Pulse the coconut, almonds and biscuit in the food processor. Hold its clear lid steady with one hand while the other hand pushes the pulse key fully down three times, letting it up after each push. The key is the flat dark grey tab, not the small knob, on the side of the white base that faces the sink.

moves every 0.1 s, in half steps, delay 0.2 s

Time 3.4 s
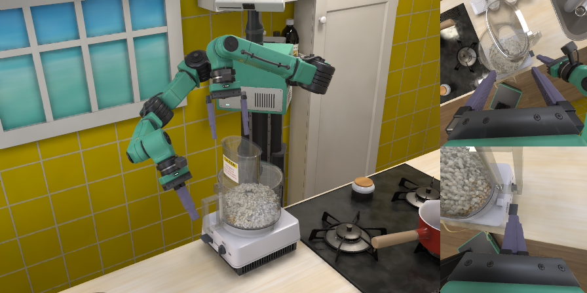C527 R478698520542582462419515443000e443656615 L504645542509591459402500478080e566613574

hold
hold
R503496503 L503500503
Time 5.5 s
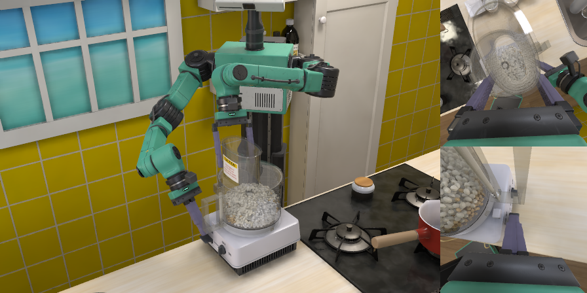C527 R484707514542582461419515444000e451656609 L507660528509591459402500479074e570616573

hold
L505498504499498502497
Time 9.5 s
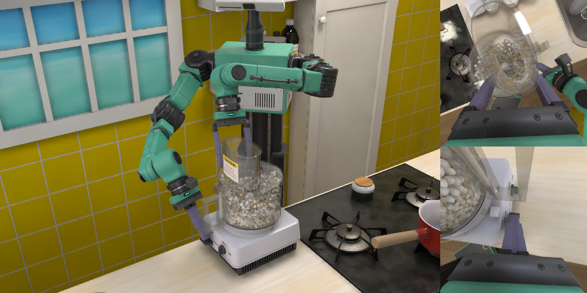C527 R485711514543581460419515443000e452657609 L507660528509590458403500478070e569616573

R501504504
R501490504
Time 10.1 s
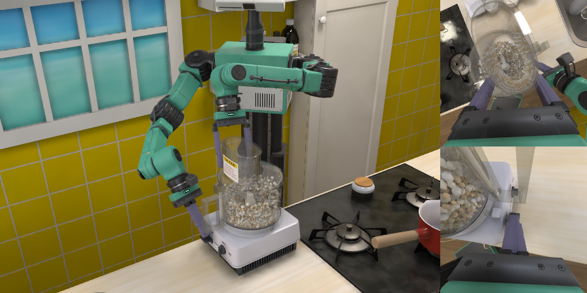C527 R485707514542582461419515444000e451656609 L507660528509590458403500478070e569616573

R501518503
R501522503
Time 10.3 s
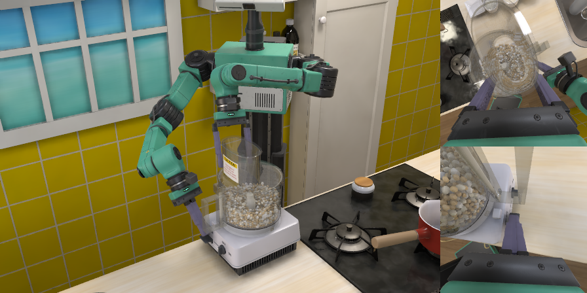C527 R485709514542582461419515443000e452656609 L507660528509590458403500478070e569616573

R501516503
R501510504
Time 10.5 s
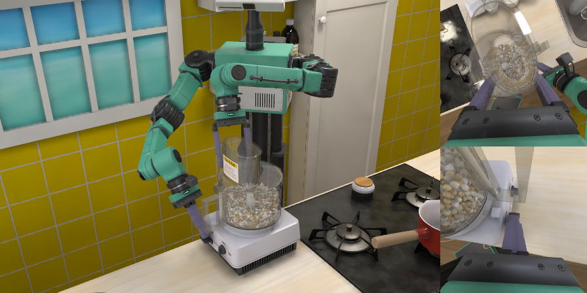C527 R485710514542582461419515443000e452657609 L507660528509590458403500478070e569616573

hold
hold
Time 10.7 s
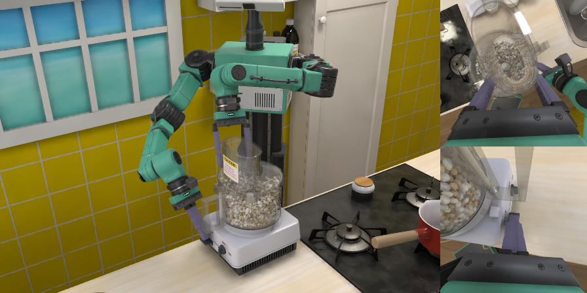C527 R485711514542581461419515443000e452657609 L507660528509590458403500478070e569616573

hold
R501490504
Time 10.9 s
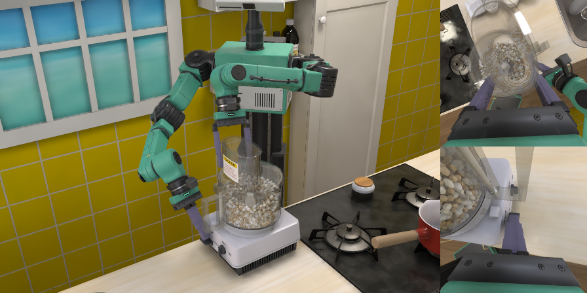C527 R485711514543581460419515443000e452657609 L507660528509590458403500478070e569616573

R501474504
R501474504 L501500503500502500497
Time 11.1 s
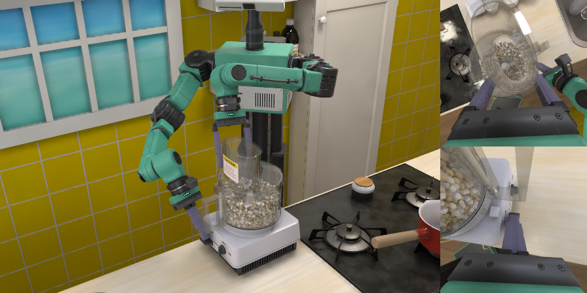C527 R485709514542582461419515443000e452657609 L507660528509590458403500478070e569616573

R501486503 L502500501500502500510
R501492503
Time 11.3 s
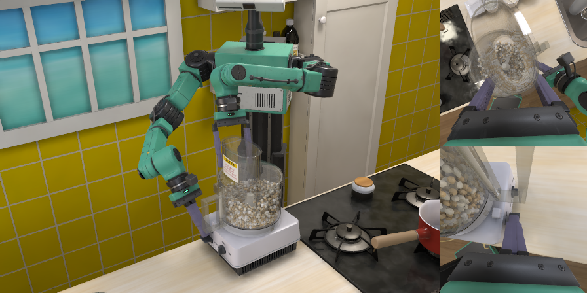C527 R485707514542582461419515444000e451656609 L507660528509590458403500478070e569616573

hold
hold
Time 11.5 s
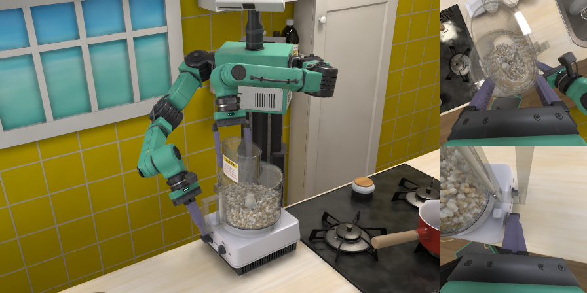C527 R485707514542582461419515443000e451656609 L507660528509590458402500478072e570616573

R499496504 L502494505500500500500
R492480510 L498476523
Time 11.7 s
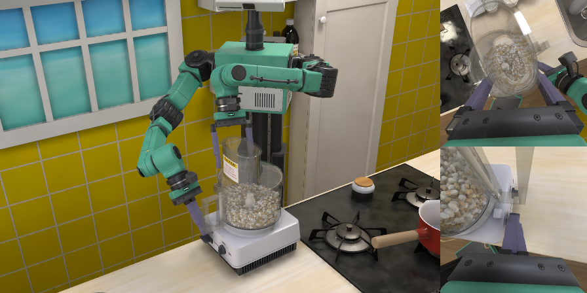C527 R485707514542582461419515443000e451656609 L507660528509590458402500478080e570617573

R481462517500500500540 L492454540
R468448518500500500540 L489434554
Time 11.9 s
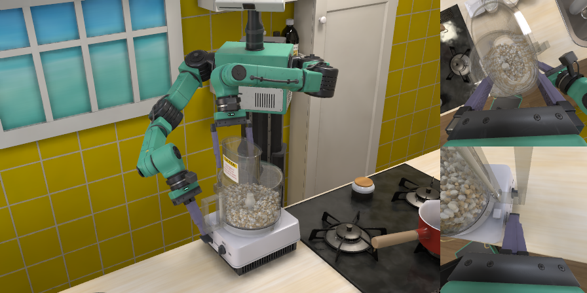C527 R484705514542582461419515444000e450656610 L507659529509591459402500478080e570616573

R460440517500500500540 L490420558e486456514
R455436513500500500540 L489412555e485436524
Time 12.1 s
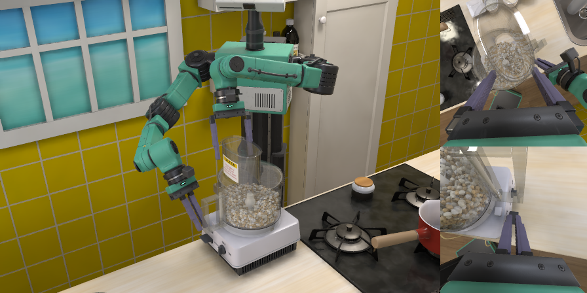C527 R479698516542582461419515444046e446655611 L505650536509590458402500478080e569612574

R453438506500500500533 L491410548e485426535
R451440499 L496406541e485426541
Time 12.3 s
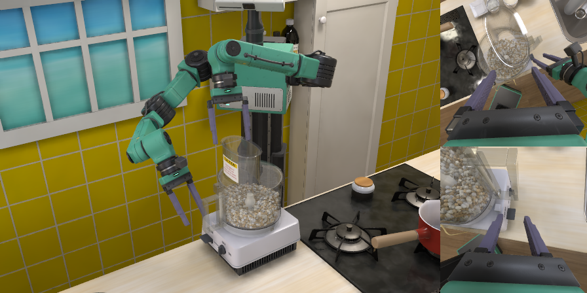C527 R474691517542582461419515444079e443652612 L504640542509590458402500478080e568606577

R452444498 L499406533e484432545
R457450495 L499414527e482442544
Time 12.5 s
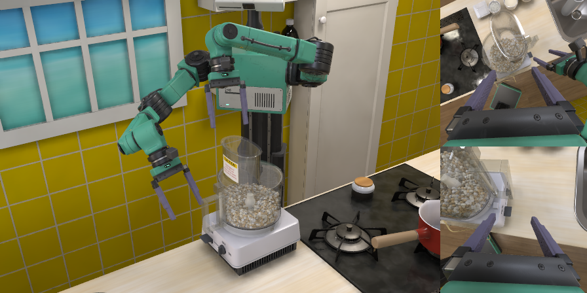C527 R469685517542582461419515444079e442649612 L503630546509590458402500478080e566597581

R463460495 L500428519e482456538
R480476497 L500458511e487476523
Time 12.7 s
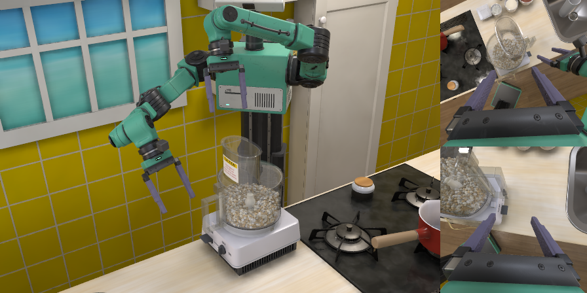C527 R465681517542582461419515444079e441645611 L503623548509590459402500478080e564591586

L502486505
hold
